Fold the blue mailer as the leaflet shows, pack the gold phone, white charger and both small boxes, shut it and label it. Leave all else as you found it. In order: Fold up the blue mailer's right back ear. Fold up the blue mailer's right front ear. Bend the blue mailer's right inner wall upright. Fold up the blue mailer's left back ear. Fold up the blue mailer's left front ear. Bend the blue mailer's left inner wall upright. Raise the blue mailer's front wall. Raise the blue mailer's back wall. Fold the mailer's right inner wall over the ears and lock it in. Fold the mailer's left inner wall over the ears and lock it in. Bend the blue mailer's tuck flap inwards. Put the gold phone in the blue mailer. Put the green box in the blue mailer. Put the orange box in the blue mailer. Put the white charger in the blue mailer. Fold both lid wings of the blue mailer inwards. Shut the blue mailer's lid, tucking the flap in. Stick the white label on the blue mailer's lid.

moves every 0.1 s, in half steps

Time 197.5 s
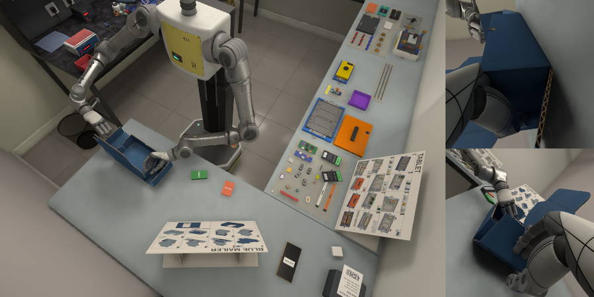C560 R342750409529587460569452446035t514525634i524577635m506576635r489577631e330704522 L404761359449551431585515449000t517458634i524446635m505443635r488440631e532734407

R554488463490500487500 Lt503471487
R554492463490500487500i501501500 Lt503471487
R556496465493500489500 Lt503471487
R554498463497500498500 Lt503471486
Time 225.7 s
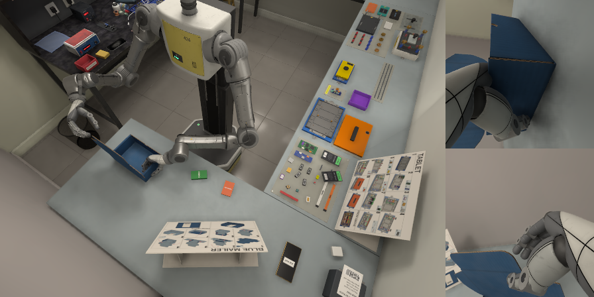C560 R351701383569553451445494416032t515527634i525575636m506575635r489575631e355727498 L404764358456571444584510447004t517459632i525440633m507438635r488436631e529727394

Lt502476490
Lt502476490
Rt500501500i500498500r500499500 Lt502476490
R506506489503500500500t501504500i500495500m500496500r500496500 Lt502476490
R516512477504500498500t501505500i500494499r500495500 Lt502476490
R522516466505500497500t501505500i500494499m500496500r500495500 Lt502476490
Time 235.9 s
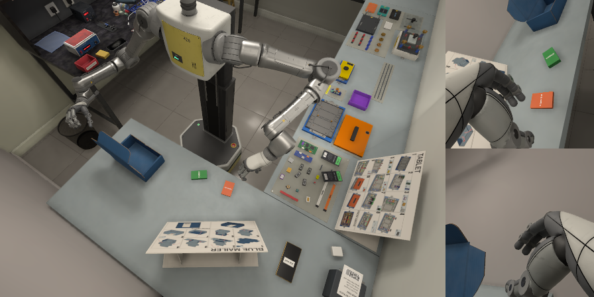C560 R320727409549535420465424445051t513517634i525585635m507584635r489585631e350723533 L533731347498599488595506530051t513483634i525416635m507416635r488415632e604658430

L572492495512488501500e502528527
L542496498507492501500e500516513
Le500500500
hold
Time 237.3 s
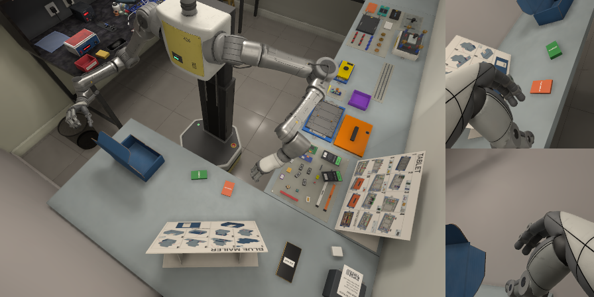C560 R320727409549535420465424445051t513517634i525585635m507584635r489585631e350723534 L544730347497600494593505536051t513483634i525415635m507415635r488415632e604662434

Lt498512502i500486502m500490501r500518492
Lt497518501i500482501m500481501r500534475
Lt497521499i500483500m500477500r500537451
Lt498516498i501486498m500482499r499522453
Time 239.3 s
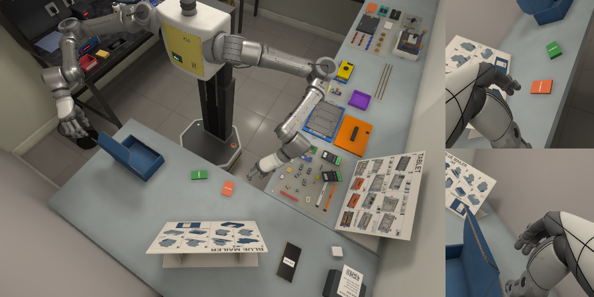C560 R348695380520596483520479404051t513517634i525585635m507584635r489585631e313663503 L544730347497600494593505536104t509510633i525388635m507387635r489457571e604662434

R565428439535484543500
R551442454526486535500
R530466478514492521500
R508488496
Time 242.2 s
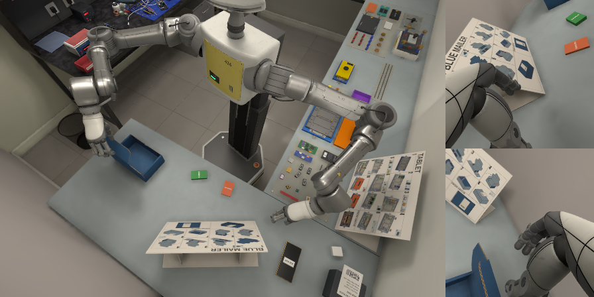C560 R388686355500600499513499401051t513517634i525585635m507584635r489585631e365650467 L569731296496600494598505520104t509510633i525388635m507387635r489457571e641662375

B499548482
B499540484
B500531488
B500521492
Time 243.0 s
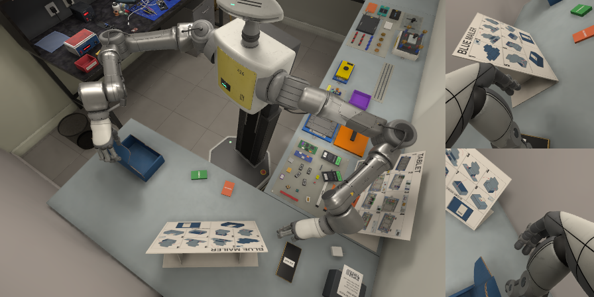C560 R395686350500600499508499400051t513517634i525585635m507584635r489585631e380650462 L573730283496600494599504515104t509510633i525388635m507387635r489457571e651661355

hold
hold
R502498501 L503520477501514498500t501495501i500503501m500503500
L502540456502530497500t501493501i500505501m500505500
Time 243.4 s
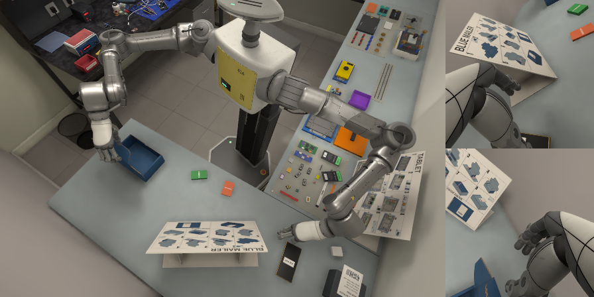C560 R395686350500600499508499400051t513517634i525585635m507584635r489585631e380650462 L573733280496600495600504509102t509507634i525389635m507389635r489457571e650662353

L499554436504542498500
L500560429504546498500t501496500i500503500m500505500
L501562427502548497500t501497500i500503500m500505500
R502498504 L501560430501548496500m500505500
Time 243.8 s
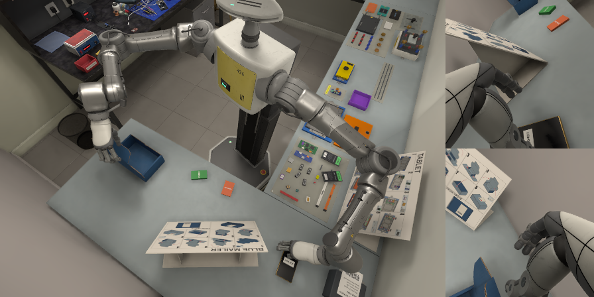C560 R395686349500600499508499400051t513517634i525585635m507584635r489585631e380650462 L573747265497600499597503476089t510501634i525395636m507396635r489457571e637672334

L501554434501544496500i500503500
L500546444501538496500t500497500i500499500
L500528467500522497500t500490501i500502500m500504500r500499498
L499508489498508496500t500501500i500501500m501500500r500499500
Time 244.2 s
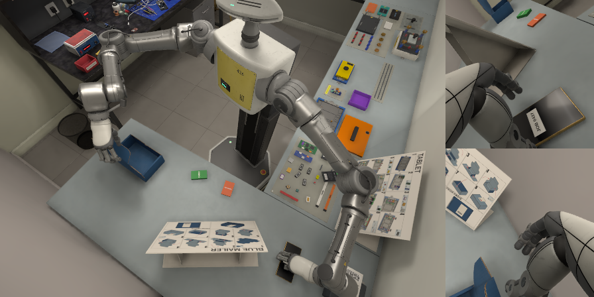C560 R395686349500600499508499400051t513517634i525585635m507584635r489585631e380650462 L573755256498600501590502456081t511495635i525397636m507399635r489456570e620681321

Li500502499m500499500r500500501
L502496504498500499500
hold
hold
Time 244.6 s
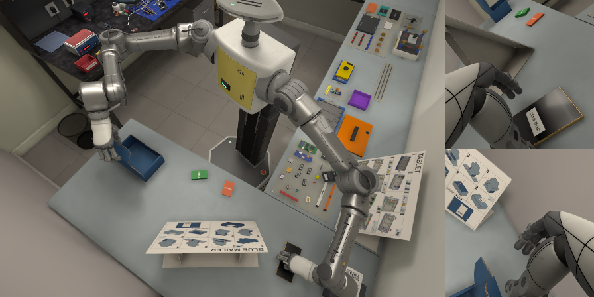C560 R395686350500600499508499400051t513517634i525585635m507584635r489585631e380650462 L574755256499600501590501455087t510501634i525398635m507398635r489457572e619681320

hold
hold
L499494504
hold
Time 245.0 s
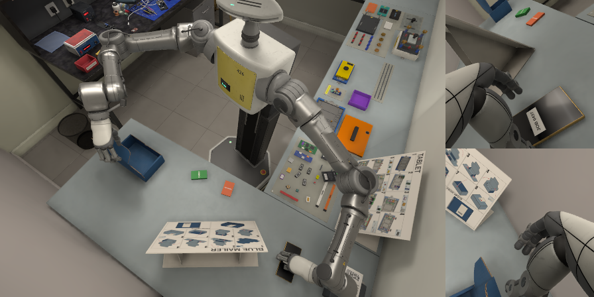C560 R395686350500600499508499400051t513517634i525585635m507584635r489585631e380650462 L573755256499600501590501456087t510501634i525398635m507398635r489457572e619681320

L499496504
hold
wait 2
L500514510500498500500
L498532516500496500500
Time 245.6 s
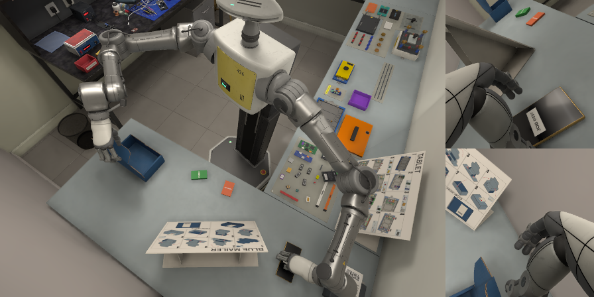C560 R395686350500600499508499400051t513517634i525585635m507584635r489585631e380650462 L573755256499600501590501456087t510501634i525398635m507398635r489457572e620682321

L499542514
L499540507497498500500
L499532504
L499524504
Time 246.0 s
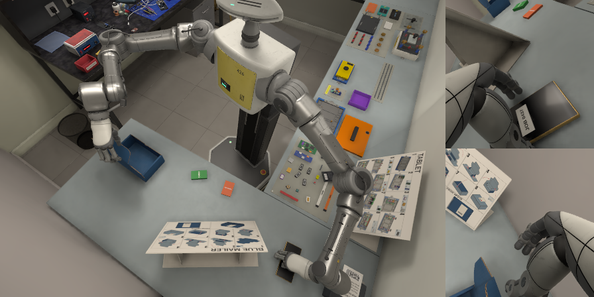C560 R395686350500600499508499400051t513517634i525585635m507584635r489585631e380650462 L573764258499600500591501457087t510501634i525398635m507398635r489457572e618687322

L500510503
hold
hold
hold
Lt500498500i500505500m500504500
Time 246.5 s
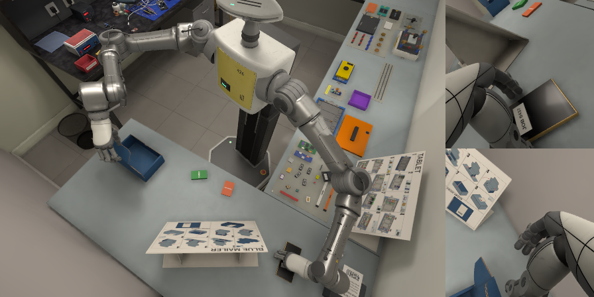C560 R395686350500600499508499400051t513517634i525585635m507584635r489585631e380650462 L573765258499600500591501458087t510501634i525398635m507397635r489457572e618687322

Lt501496500i500506500m500505500
Li500506500
Lt501496500i500506500m500505500
Lt501496500i500506500m500505500
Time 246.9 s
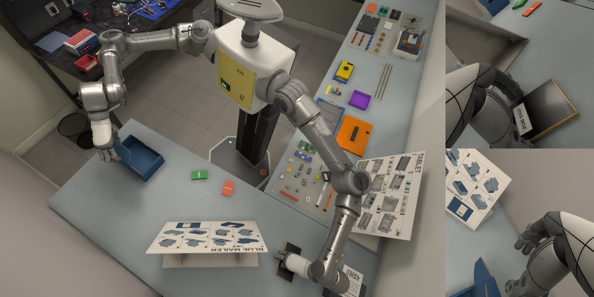C560 R395686350500600499508499400051t513517634i525585635m507584635r489585631e380650462 L573765258499600500591501458080t511498634i525404635m507401635r489457572e618687322

Lt501495500i500506500m500505500
Lt501495500i500506500m500505500
Lt501495500i500506500m500505500
Lt500499500i501500500m500505500
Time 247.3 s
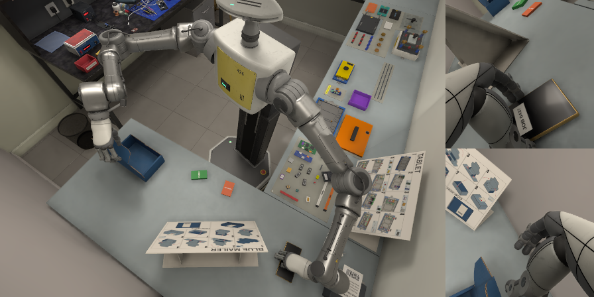C560 R395686350500600499508499400051t513517634i525585635m507584635r489585631e380650462 L573765258499600500591501458070t511495634i525410635m507407635r489457572e618687322

Lm500505500
Lm500505500
Lt500494500i499503500m500501500r500500499
Lt501488500i499506500m500503500r500500497
Lt501483500i499508500m500505500
Lt501483500m500506500r500500497
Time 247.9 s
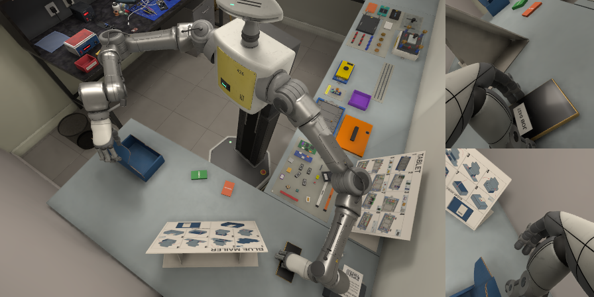C560 R395686350500600499508499400051t513517634i525585635m507584635r489585631e380650462 L573765258499600500591501458068t511494634i526410635m507409635r489457569e618687322

Lt501483500i499509500m500508499r500500497
L500494503t501484500r500500497
L500480503t501484499r500500497
L500462503t501484499r500499497
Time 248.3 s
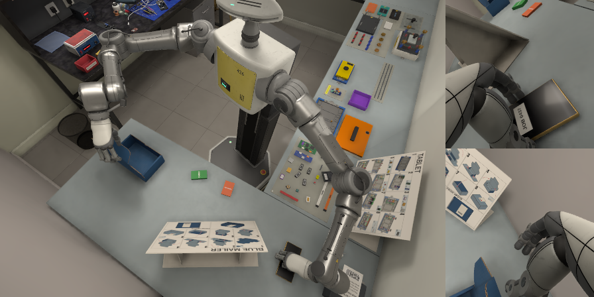C560 R395686350500600499508499400051t513517634i525585635m507584635r489585631e380650462 L573764258499600500591501458067t511493634i525410636m507410635r489457566e618687322

L500442503t501484499r500499497
L501446506t501484499r500499497
L500468503t501484499
L500490503t501484499r500499498
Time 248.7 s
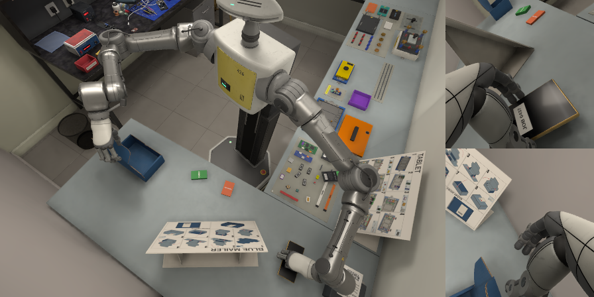C560 R395686350500600499508499400051t513517634i525585635m507584635r489585631e380650462 L573756258499600500591501458067t511493634i525410636m507410635r489455562e622682323

Lt500484499
Lt500484499i500509499r500498499
L500488516500498500500t500484500
L504472536t500484500e532472517
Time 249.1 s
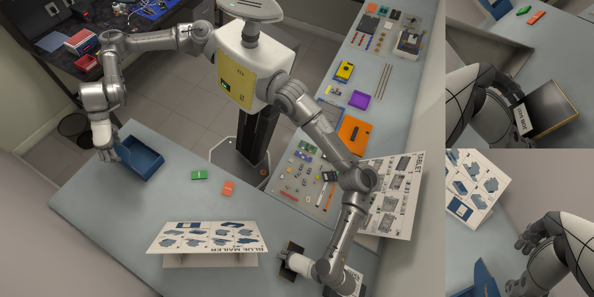C560 R395686349500600499508499400051t513517634i525585635m507584635r489585631e380650462 L573755258499600500591501458067t511494634i526411635m507410635r489453560e622681323

L508452562500496500500t500483500
L509438583500496500500t501483499
L500432597502494501500t501483499
L486434599t501483499
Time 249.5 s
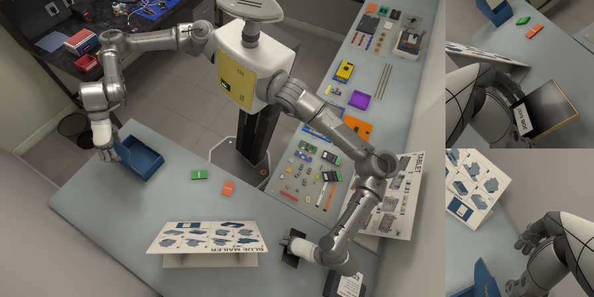C560 R395686350500600499508499400051t513517634i525585635m507584635r489585631e380650462 L574745273499600500592500461067t511494634i526411635m507410635r489453560e636669333

L468442597502496501500t501483499
L450448593t501483499
L433458585502498501500t501483499e518468519
L420466580502498501500t501483499e503474500
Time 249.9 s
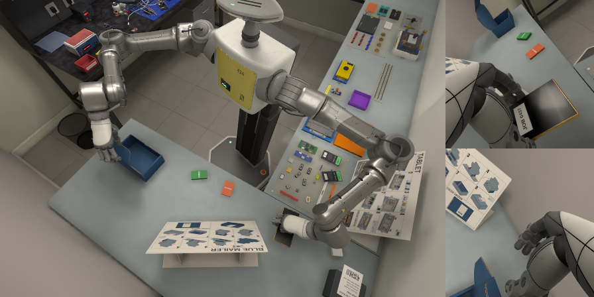C560 R395686350500600499508499400051t513517634i525585635m507584635r489585631e380650462 L565734291499600500593500463067t511494634i526411635m507410635r489453560e643661341

L409476571502498501500t501483499e489476479
L401482565502496501500t501483500
L396488558t501483500
L392492553500496503500t501483500
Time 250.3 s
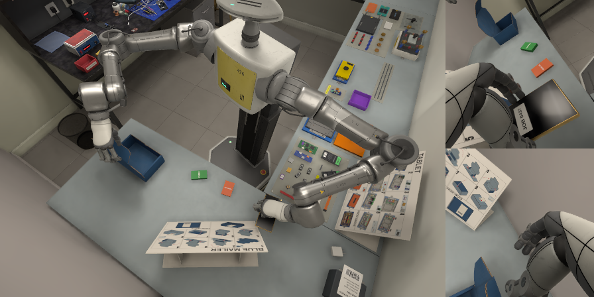C560 R395686350500600499508499400051t513517634i525585635m507584635r489585631e380650462 L545731304500600500594500465067t511494634i526411635m507410635r489453560e640656335

L391498549500496503500t501483499
L390500546499494502500t501483499
L390502543499492502500t501483499e444570448
L387504544499492504500t501483499e438610459
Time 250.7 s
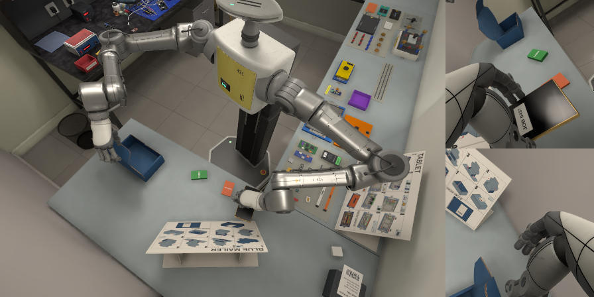C560 R395686350500600499508499400051t513517634i525585635m507584635r489585631e380650462 L523732313501600500595499469067t511494634i526411635m507410635r489453560e629660323

L386506542499492504500t501483499e424628464
L385506540499490502500t501483499e406630467
L384506541499488502500t501483499
L384506541499486502500t501483499
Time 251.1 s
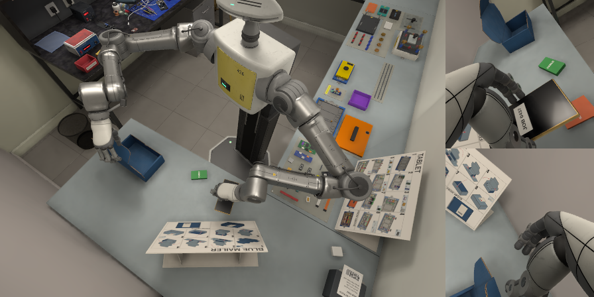C560 R395686350500600499508499400051t513517634i525585635m507584635r489585631e380650462 L501734321500600500597500475067t511494634i526411635m507410635r489453560e612686316

L386508542500486503500t501483500
L387510541499484502500t501483500
L388510542499484502500t501483500
L387508544499482502500t501483499
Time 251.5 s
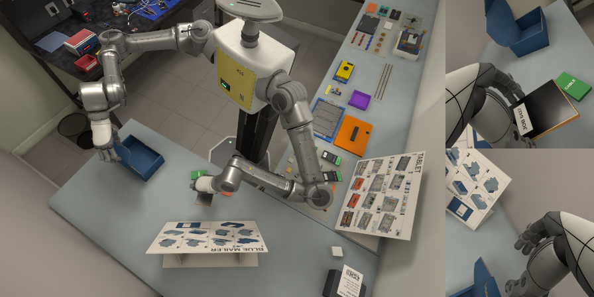C560 R395686350500600499508499400051t513517634i525585635m507584635r489585631e380650462 L477736329500600500599500486067t511494634i526411635m507410635r489453560e587705315

L389508545499480502500t501483499
L390510546499478502500t501483499
L392510547499476502500t501483499
L392510547499474502500t501483499
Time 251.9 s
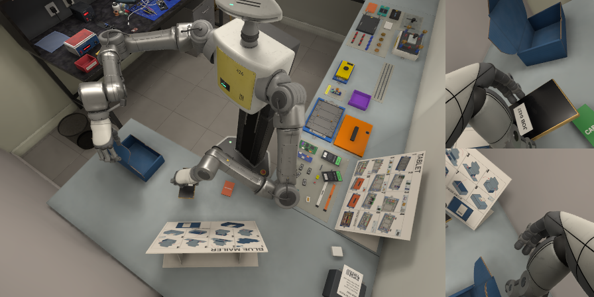C560 R395686350500600499508499400051t513517634i525585635m507584635r489585631e380650462 L455739338500600500600500501067t511494634i526411635m507410635r489453560e561717320

L392508550499472502500t501483499
L394506551499470502500t501483499
L396506555499468502500t501483500
L396506555499466502500t501483500
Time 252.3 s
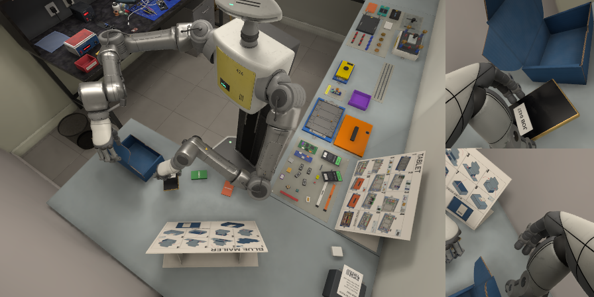C560 R395686350500600499508499400051t513517634i525585635m507584635r489585631e380650462 L435740347500600500598500519067t511494634i526411635m507410635r489453560e536724332

L398506560499464502500t501483500
L401504562497460500500t501483499e384480551
L402502563497458500500t501483499i499508500e383456533
L405500563499456502500t501483499e385454550
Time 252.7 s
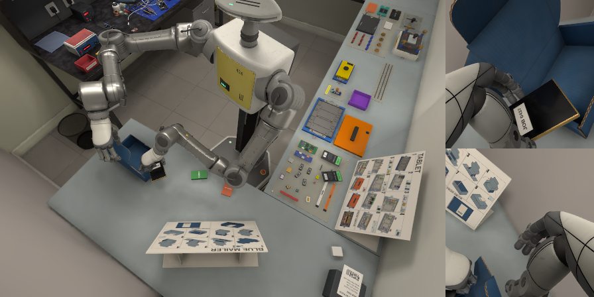C560 R395686350500600499508499400051t513517634i525585635m507584635r489585631e380650462 L412742361500600500588500548067t511494634i526411635m507410635r489453560e512721343

L407498567499452502500t501483499e387460579
L408496573499450502500t501483499i499509499e385446582
L413502569499452502500t501483499e389428571
L422512558499456502500t501483499e403420566
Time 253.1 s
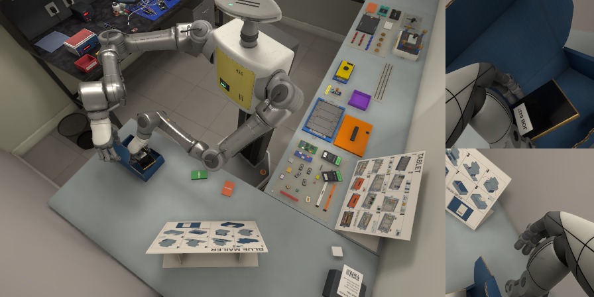C560 R395686350500600499508499400051t513517634i525585635m507584635r489585631e380650462 L392742375500600499567500574067t511494634i526411635m507410635r489453560e489710358

L444538535499468502500t501483499e432434548
L471568511t501483499e462456516
L493584492t501483499e483474492
L503578487502500501500t502483499e491482488
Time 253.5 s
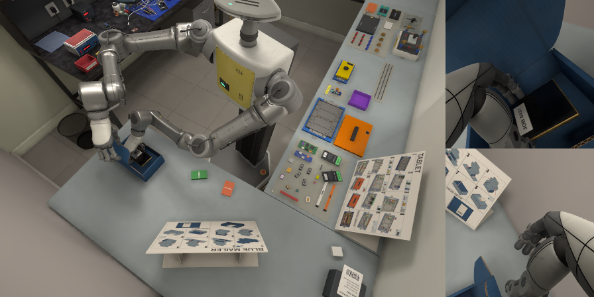C560 R395686350500600499508499400051t513517634i525585635m507584635r489585631e380650462 L384755380500600498556502583067t511494634i526411635m507410635r489453560e480700364

L505560491t502483500e491486495
L505542497t502483500e493490499
L503522500t502483500e495494503
Lt502483499
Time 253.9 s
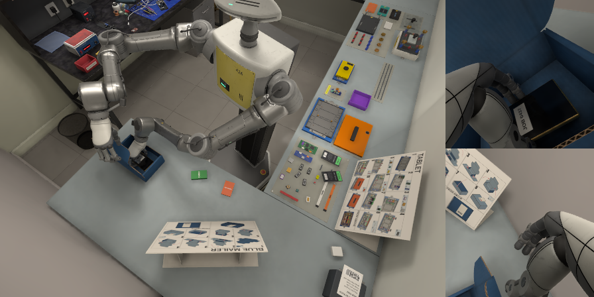C560 R395686350500600499508499400051t513517634i525585635m507584635r489585631e380650462 L384764379500600499556501583067t511494634i526411635m507410635r489453560e479698363

hold
hold
hold
hold
L506498499
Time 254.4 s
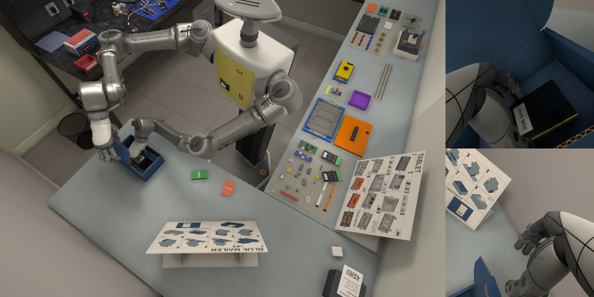C560 R395686350500600499508499400051t513517634i525585635m507584635r489585631e380650462 L384765379500600499556501583067t511494634i526411635m507410635r489453560e479698363

L507498498
hold
hold
hold
hold
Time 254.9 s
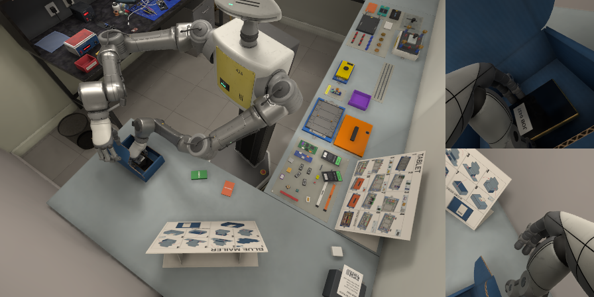C560 R395686350500600499508499400051t513517634i525585635m507584635r489585631e380650462 L384765379500600499556501583067t511494634i526411635m507410635r489453560e479698362

Rt500499500i500501500
Rt499493501i500508502m500505501r500494498
Rt497484501i500514502m500514501r499476487
Rt497479500i501522500m500522501r500459462
Rt497480498i501519498m500522499r501467452
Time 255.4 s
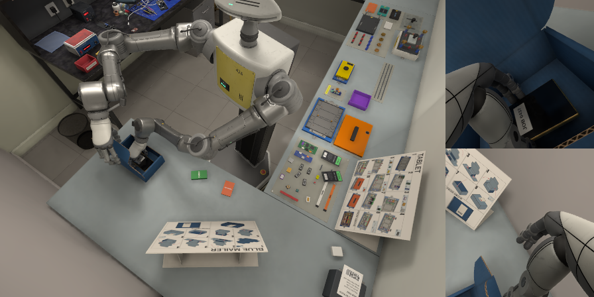C560 R395686350500600499508499400090t510498635i526606637m507603637r488549604e380650462 L384765379500600499556501583067t511494634i526411635m507410635r489453560e479698362

Rr502486458
Ri500504499r501500481
Rm500502500r500499493
Rr500500496
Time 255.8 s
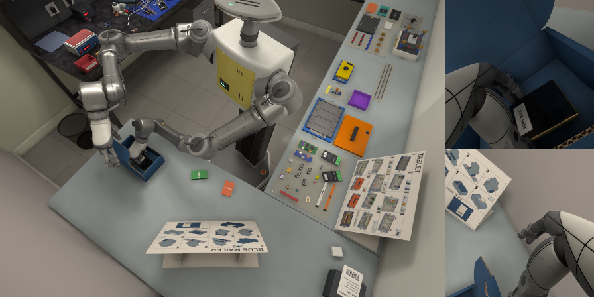C560 R395686350500600499508499400104t509490633i526612635m507612635r489543575e380650462 L384765379500600499556501583067t511494634i526411635m507410635r489453560e479698362

Rt501506501i500496501m500496500r500500497 Lt501492500i499504500m500504500
Rt501509501i500493500m500492500 Lt500499500i500501500m500501500e494492501
Rt502511501i500491500m500489500 Lt500501500i500499500m500499500
Rt501509500i500493499m500489500
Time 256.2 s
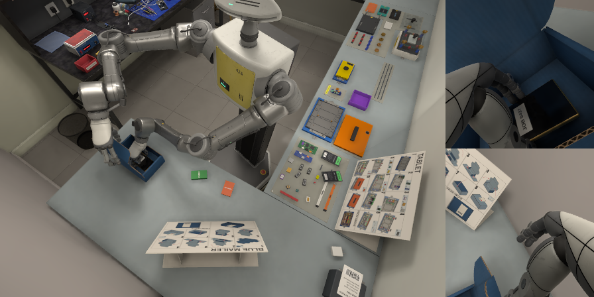C560 R395686350500600499508499400086t510500634i526602636m507603635r489543572e380650462 L384765379500600499556501583070t511496634i526410635m507409635r489453560e479697362

Rt500503499i500498499m500495500 Lt500501500i500499500m500499500
Rt500502500i500497500m500497500 Li500499500m500499500
Rt500503500m500498500 Lt499504500i500495500m500495500
Rt500510501i500495501m500494500r500500497 Li500492500m500493500r500502505
Rt500499500i500501500m500499500r500500499 Lt500502500m500494500r500503507
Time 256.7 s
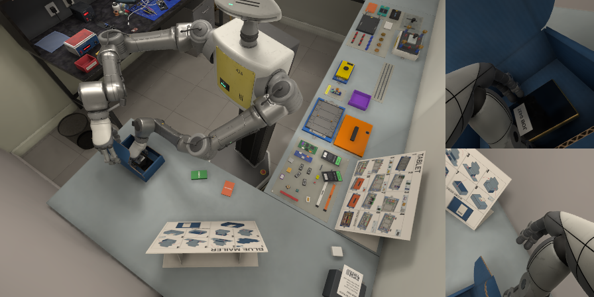C560 R395686350500600499508499400074t511507634i526598636m507596635r489543571e380650462 L384765379500600499556501583079t510499634i526404636m507404635r489454561e479697362

Rt500498500i500500499m500501500r500500501 Lt500499500r500503507
Lt500498500r500501506
Ri500499500r500500501 Lt500498500e493488499
L503482500e487472487
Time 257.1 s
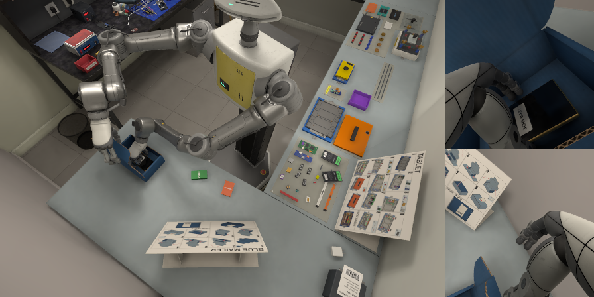C560 R395686350500600499508499400076t511505634i526598635m507597635r489543572e380650462 L385765379500600499556501583081t511498634i526401635m507401635r489457570e479697362

L503456500r500500501e481450472
L504426501e475426460
R503496500 L508400506e472410458
R504496501 L524400501501502498500
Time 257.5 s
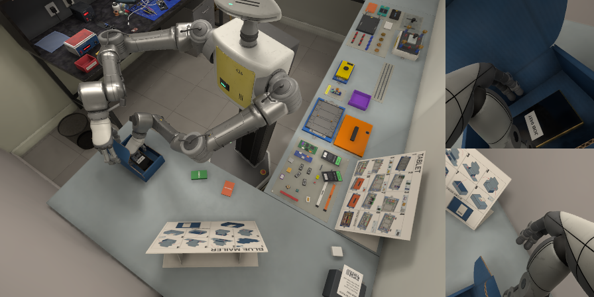C560 R395686350500600499508499400076t511505634i526597636m507597635r489543572e380650462 L385752379499600499556502583080t511498634i526401635m507401635r489457571e474684354

L550426488501506498500
L575456472501512498500
L596478458501518498500e559496399
L607490451501520498500e571498396
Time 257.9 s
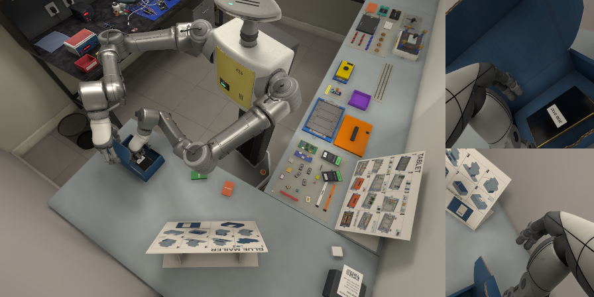C560 R395686350500600499508499400076t511505634i526597636m507597635r489543572e380650462 L398741375499600499562502578080t511498634i526401635m507401635r489457571e481679336

L609494451501520498500e578496401
L608494453501520498500e581492409
R502496501 L607492451500522497500e588488414
L590474446500526497500e588470417
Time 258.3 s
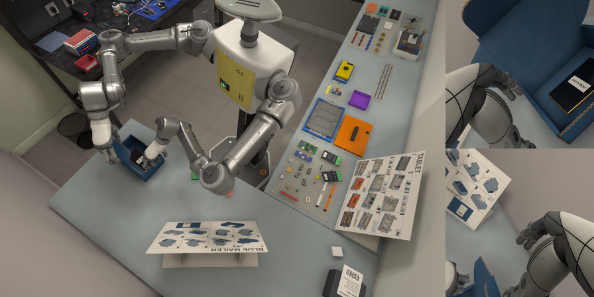C560 R395686350500600499508499400076t511505634i526597636m507597635r489543572e380650462 L419740365498600499573502568080t511498634i526401635m507401635r489457571e498677317

L566448438501534498500e586442420
L546424432501538498500
L540412430501542498500
R513506510 L537410430501542498500
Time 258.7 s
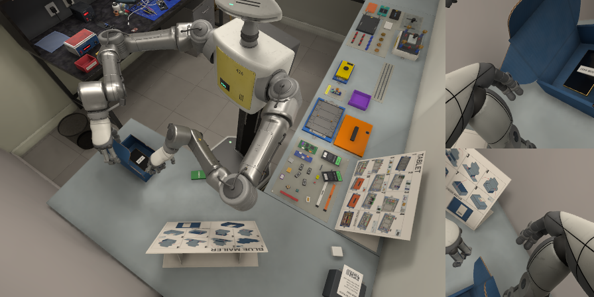C560 R395686350500600499508499400076t511505634i526597636m507597635r489543572e380649462 L430727352499600500588501548080t511498634i526401635m507401635r489457571e516664301

R528520522 L537410430501542498500
R546538536e500512510 L535414436501540498500e590404463
R561554545e501538528 L531420441500538500500
R573562547e503552525 L523440457500528500500
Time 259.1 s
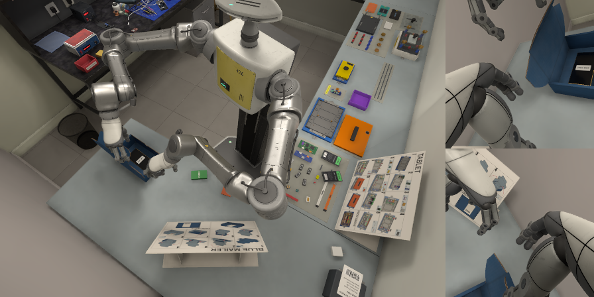C560 R403693356500600499508499400076t511505634i526597636m507597635r489543572e380653467 L436710338499600500598501521080t511498634i526401635m507401635r489457571e535645293

R578570540e505560519 L513468477
R576570529e508556503
R576576519
R578576510
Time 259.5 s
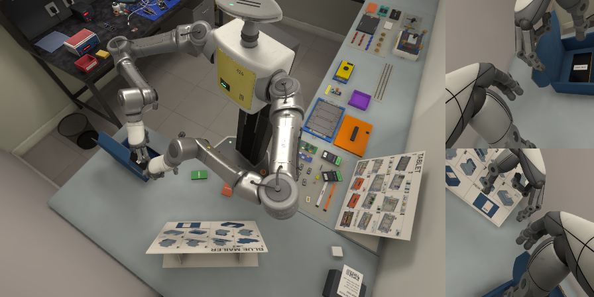C560 R418708362500600499508499400076t511505634i526597636m507597635r489543572e381665469 L438706335500600500599500515080t511498634i526401635m507401635r489457571e539641293

R580574504
R580574499
R581574494
R579576490
